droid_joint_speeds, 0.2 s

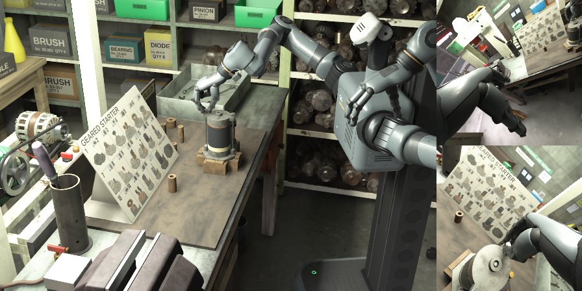R joints 104 71 -83 121 74 -80 85, 580 -111 1026, 4 -1 -100, 99 -16 4, 5, tips 16 36 123, 25 58 124, 6 57 124, -13 40 59. L joints -66 83 136 114 125 -115 25, 207 421 1249, 0 1 -100, -100 0 0, 96, tips 17 13 122, 29 -106 123, 6 -107 125, -18 -107 121. Torso joints 515. Base. Camera 675 1584 1848, -7 -87 -49, -100 8 -1

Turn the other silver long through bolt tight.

[0.27, -0.69, -0.21, -0.48, 0.28, -1.18, 1.73, 1.00, 0.000, 0.000, 0.000, 0.000, 0.000, 0.000, 0.000, 0.000, 0.000, 0.000, 0.000, 0.000, 0.01, -0.03, -0.03, 0.04, 0.01, 0.02, -0.01, 0.00, 0.000, 0.000, 0.000, 0.000, 0.000, 0.000, 0.000, 0.000, 0.000, 0.000, 0.000, 0.000, 0.010, 0.000, 0.000, 0.00]
